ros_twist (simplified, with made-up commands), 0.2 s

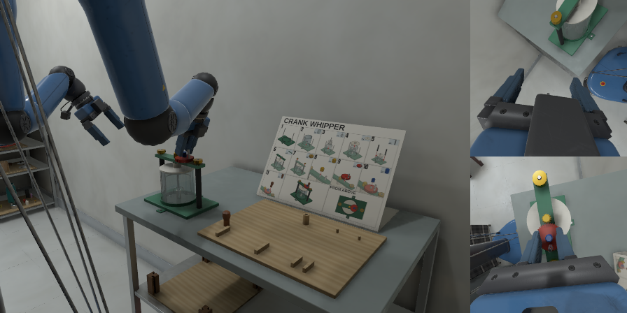R 488 76 189, 0 43 -90, 100 -2 0, 30. L 393 328 226, 50 -30 -81, -83 -44 -35, 94. Base. Camera -197 -710 453, 74 62 -27, 65 -76 0

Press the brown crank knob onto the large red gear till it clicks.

right_twist: {linear: {x: -0.009, y: -0.077, z: 0.088}, angular: {x: 0.00, y: 0.00, z: -0.19}}
right_gripper: {position: 0.030}
left_twist: {linear: {x: 0.000, y: 0.000, z: 0.000}, angular: {x: 0.00, y: 0.00, z: 0.00}}
left_gripper: {position: 0.094}
cmd_vel: {linear: {x: 0.000, y: 0.000}, angular: {z: 0.00}}
